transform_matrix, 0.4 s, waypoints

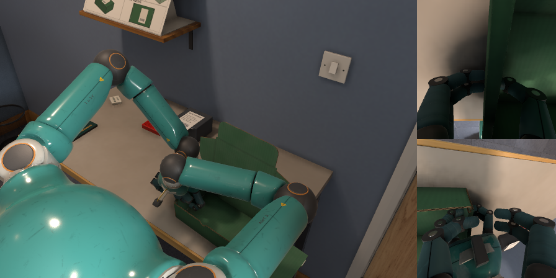R 404 142 82, 31 38 -87, -22 92 32, 22, tips 0 -20 129, 12 20 130, -12 19 130. L 448 117 7, 0 0 -100, -2 -100 0, 6, tips 0 14 130, 12 -9 130, -12 -9 129. Base. Camera -128 -407 871, 63 49 -61, 63 -78 2
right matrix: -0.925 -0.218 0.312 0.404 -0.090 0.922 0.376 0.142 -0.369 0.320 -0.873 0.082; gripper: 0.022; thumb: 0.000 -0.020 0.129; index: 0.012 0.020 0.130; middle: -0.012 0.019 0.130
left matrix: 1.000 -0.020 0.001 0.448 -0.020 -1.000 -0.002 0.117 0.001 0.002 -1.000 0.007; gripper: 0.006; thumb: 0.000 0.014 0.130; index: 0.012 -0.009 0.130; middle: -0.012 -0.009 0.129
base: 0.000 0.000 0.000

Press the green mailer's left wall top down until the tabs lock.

right matrix: -0.929 -0.214 0.302 0.407 -0.085 0.917 0.389 0.137 -0.360 0.335 -0.870 0.063; gripper: 0.041; thumb: 0.000 -0.039 0.139
left matrix: 1.000 -0.020 -0.002 0.448 -0.020 -1.000 -0.002 0.117 -0.002 0.002 -1.000 0.006; gripper: 0.000; thumb: 0.000 0.011 0.129; index: 0.012 -0.008 0.130; middle: -0.012 -0.006 0.128
